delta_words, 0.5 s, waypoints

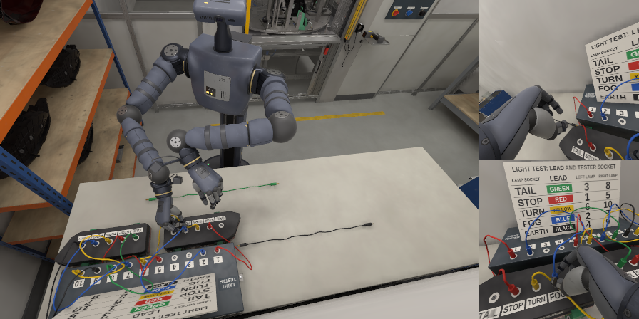R -165 805 283, 57 79 -21, -35 0 -94, 0, tips 16 37 124, 17 57 126, 6 45 63, -10 43 56, -22 42 51. L -61 643 304, 13 95 -29, -74 28 61, 6, tips 15 -31 125, 15 -62 125, 7 -43 74, -10 -40 66, -21 -39 59. Base. Camera 908, 5 79 61, 100 -6 0

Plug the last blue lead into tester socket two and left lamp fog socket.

R down 22 tipaway 1 tipleft 1t504536482i506465480m501499500r500500500l501499500 L left 1 down 1 near 1 tipaway 0 open 1t500502500i500500500m500500499r500500500l501500499 B500500500
